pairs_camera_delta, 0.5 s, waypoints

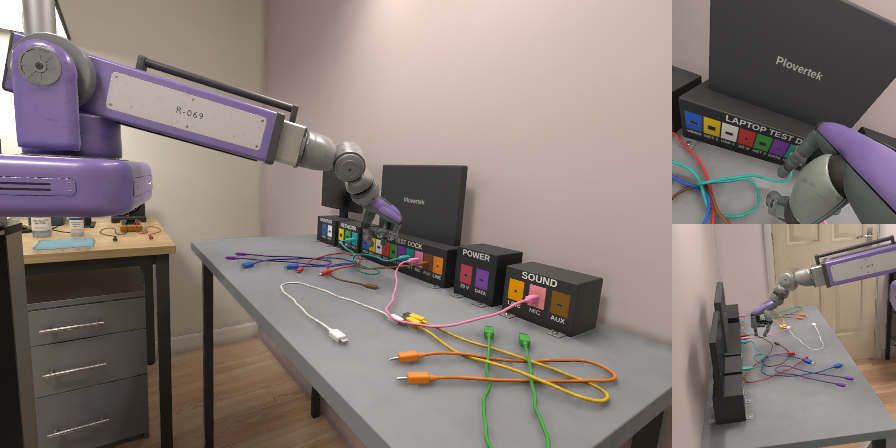R 101 42 867, -12 90 42, 95 -2 32, 5, tips 15 31 122, 16 64 123, 6 37 86, -9 31 78, -18 32 70. Base. Camera 248, 5 -99 -14

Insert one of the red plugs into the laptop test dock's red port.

position x=-34 y=+0 z=+3 rotation rx=-0.2 ry=-34.6 rz=-4.9 grip=+1 thumb thumb_x=+0 thumb_y=+0 thumb_z=+0 index index_x=+0 index_y=-1 index_z=+0 middle middle_x=+0 middle_y=+0 middle_z=+0 ring ring_x=+0 ring_y=+0 ring_z=+0 little little_x=+0 little_y=+0 little_z=+0
